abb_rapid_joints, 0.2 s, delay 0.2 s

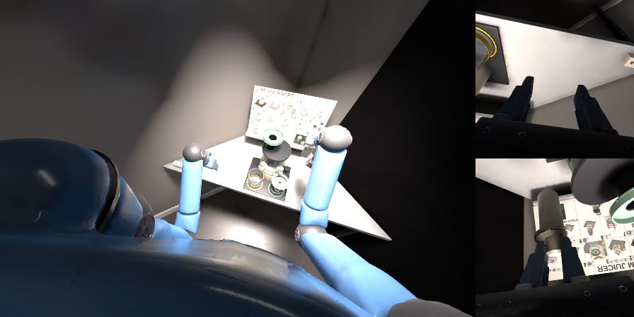R joints -12 22 123 -8 -106 7, 597 -140 1210, 64 0 -77, 1 100 0, 22. L joints 14 -4 125 5 -101 -13, 450 289 1022, 34 0 -94, 0 100 0, 60. Torso joints 801. Base. Camera 98 22 1715, 53 18 -83, 32 -95 0
T_ROB_R: MoveAbsJ [-11.7,21.8,123.3,-8.0,-105.5,7.0], vmax, fine, tool0;
T_ROB_R: g_MoveTo 22.3;
T_ROB_L: MoveAbsJ [14.2,-4.3,125.2,5.1,-101.3,-12.5], vmax, fine, tool0;
T_ROB_L: g_MoveTo 59.7;
Set_torso [801.1];
Set_base [0.0,0.0,0.0];

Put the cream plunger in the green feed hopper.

T_ROB_R: MoveAbsJ [-22.1,32.6,115.7,-15.0,-109.8,12.2], vmax, fine, tool0;
T_ROB_R: g_MoveTo 0.0;
Set_base [-0.1,0.1,0.0];
